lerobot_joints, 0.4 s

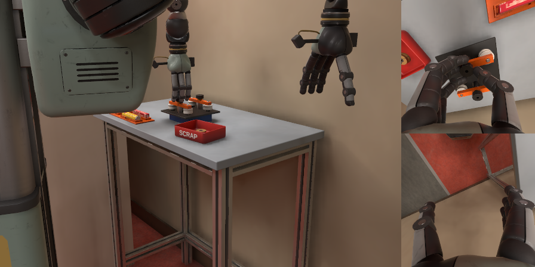R joints 118 -6 -117 72 -70 36 78, 563 61 183, 0 0 -100, 0 100 0, 126, tips 0 -75 145, 23 74 147, 0 74 147, -23 74 147. L joints 7 116 -32 109 -58 16 13, 341 591 90, 1 0 -100, 2 100 0, 22, tips 0 18 144, 23 -8 144, 0 -22 147, -23 -7 143. Torso joints 729. Base. Camera 24 -720 353, 27 92 -28, 96 -29 -1
{"right_j1.pos": 118.1, "right_j2.pos": -5.9, "right_j3.pos": -117.3, "right_j4.pos": 72.2, "right_j5.pos": -69.5, "right_j6.pos": 35.7, "right_j7.pos": 77.8, "right_grip.pos": 100, "right_thumb_x.pos": 0.0, "right_thumb_y.pos": -75.3, "right_thumb_z.pos": 145.1, "right_index_x.pos": 23.0, "right_index_y.pos": 73.6, "right_index_z.pos": 146.7, "right_middle_x.pos": 0.0, "right_middle_y.pos": 73.6, "right_middle_z.pos": 146.7, "right_ring_x.pos": -23.0, "right_ring_y.pos": 73.6, "right_ring_z.pos": 146.7, "left_j1.pos": 6.6, "left_j2.pos": 115.8, "left_j3.pos": -32.3, "left_j4.pos": 108.7, "left_j5.pos": -58.1, "left_j6.pos": 16.4, "left_j7.pos": 13.2, "left_grip.pos": 18, "left_thumb_x.pos": 0.0, "left_thumb_y.pos": 18.0, "left_thumb_z.pos": 144.4, "left_index_x.pos": 23.0, "left_index_y.pos": -8.3, "left_index_z.pos": 143.8, "left_middle_x.pos": 0.0, "left_middle_y.pos": -22.0, "left_middle_z.pos": 146.8, "left_ring_x.pos": -23.0, "left_ring_y.pos": -7.0, "left_ring_z.pos": 143.5, "t1.pos": 728.6, "forward.pos": 0.0, "left.pos": 0.0, "turn_left.pos": 0.0}

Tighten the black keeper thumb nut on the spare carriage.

{"right_j1.pos": 118.2, "right_j2.pos": -5.9, "right_j3.pos": -117.3, "right_j4.pos": 72.3, "right_j5.pos": -69.5, "right_j6.pos": 35.6, "right_j7.pos": 77.9, "right_grip.pos": 100, "right_thumb_x.pos": 0.0, "right_thumb_y.pos": -75.3, "right_thumb_z.pos": 145.1, "right_index_x.pos": 23.0, "right_index_y.pos": 73.6, "right_index_z.pos": 146.8, "right_middle_x.pos": 0.0, "right_middle_y.pos": 73.6, "right_middle_z.pos": 146.8, "right_ring_x.pos": -23.0, "right_ring_y.pos": 73.6, "right_ring_z.pos": 146.8, "left_j1.pos": 0.6, "left_j2.pos": 120.6, "left_j3.pos": -32.1, "left_j4.pos": 109.7, "left_j5.pos": -50.6, "left_j6.pos": 19.0, "left_j7.pos": -35.9, "left_grip.pos": 6, "left_thumb_x.pos": 0.0, "left_thumb_y.pos": 9.3, "left_thumb_z.pos": 140.8, "left_index_x.pos": 23.0, "left_index_y.pos": -12.7, "left_index_z.pos": 145.2, "left_middle_x.pos": 0.0, "left_middle_y.pos": -11.3, "left_middle_z.pos": 143.7, "left_ring_x.pos": -23.0, "left_ring_y.pos": -10.4, "left_ring_z.pos": 144.4, "t1.pos": 728.6, "forward.pos": 0.0, "left.pos": 0.0, "turn_left.pos": 0.0}
